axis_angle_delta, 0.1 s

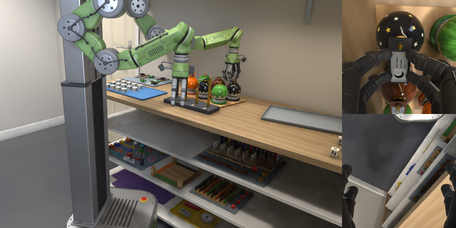R 350 -169 160, 0 0 -100, 0 100 0, 126, tips 18 -74 147, 18 74 147, -18 74 147, -18 -74 147. L 608 426 137, 0 0 -100, -70 -72 0, 18, tips 18 16 146, 18 -17 146, -18 -18 146, -18 19 146. Base. Camera 435 -1280 478, -10 94 -33, 99 12 4

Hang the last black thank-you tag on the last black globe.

right position: 0.0 0.0 0.0
left position: 0.0 0.0 0.0; gripper: 0.3; thumb: 0.0 -0.4 -0.2; index: 0.0 0.9 -0.3; middle: 0.0 0.8 -0.3; ring: 0.0 -1.0 -0.3
base: 0.0 0.0 0.0
